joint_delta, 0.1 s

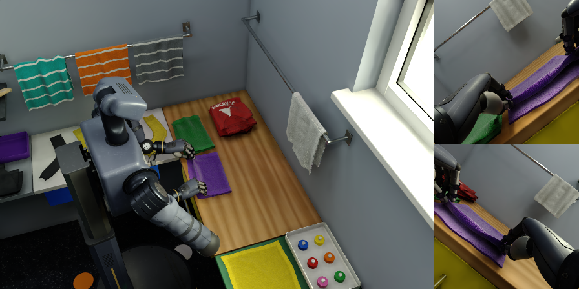R joints 32 17 -108 110 -51 -99 98, 360 29 842, 65 7 -76, 75 8 65, 1, tips 16 38 125, 22 54 127, 4 54 129, -13 48 122, -28 49 109. L joints 28 70 -96 117 -77 -52 131, 399 224 842, 61 -24 -76, -70 28 -65, 0, tips 15 -39 125, 21 -54 127, 4 -52 128, -12 -47 122, -28 -49 109. Torso joints 748. Base. Camera -101 -1083 2397, 30 62 -73, 90 -44 -1

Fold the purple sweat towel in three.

R498500499496497502503499t505543476i497472487m501482490r500499500l500500500 L497497499496494493504500t506457476i498525488m502515491r500499500l500500500 B500500500
